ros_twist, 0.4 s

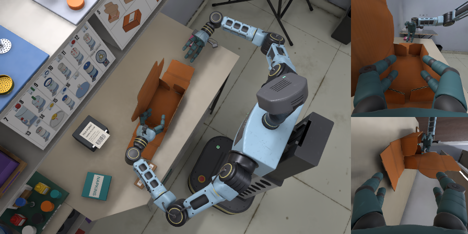R 504 -260 83, 18 95 -26, 5 26 96, 106, tips 18 -61 131, 19 61 132, -19 61 132, -19 -62 132. L 481 105 92, 5 -98 -17, -100 -5 1, 51, tips 19 33 131, 19 -34 132, -19 -33 131, -19 33 131. Base. Camera 225 529 1491, 12 -31 -94, -88 -48 5

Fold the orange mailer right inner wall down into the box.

right_twist: {linear: {x: 0.024, y: 0.012, z: -0.022}, angular: {x: 0.00, y: 0.00, z: 0.03}}
right_gripper: {position: 0.090}
right_thumb: {thumb_x: 0.000, thumb_y: 0.011, thumb_z: 0.001}
right_index: {index_x: 0.000, index_y: -0.011, index_z: 0.001}
right_middle: {middle_x: 0.000, middle_y: -0.011, middle_z: 0.001}
right_ring: {ring_x: 0.000, ring_y: 0.009, ring_z: 0.001}
left_twist: {linear: {x: 0.000, y: 0.000, z: 0.000}, angular: {x: 0.00, y: 0.00, z: 0.00}}
left_gripper: {position: 0.051}
left_thumb: {thumb_x: 0.000, thumb_y: 0.000, thumb_z: 0.000}
left_index: {index_x: 0.000, index_y: 0.000, index_z: 0.000}
left_middle: {middle_x: 0.000, middle_y: 0.000, middle_z: 0.000}
left_ring: {ring_x: 0.000, ring_y: 0.000, ring_z: 0.000}
cmd_vel: {linear: {x: 0.000, y: 0.000}, angular: {z: 0.000}}
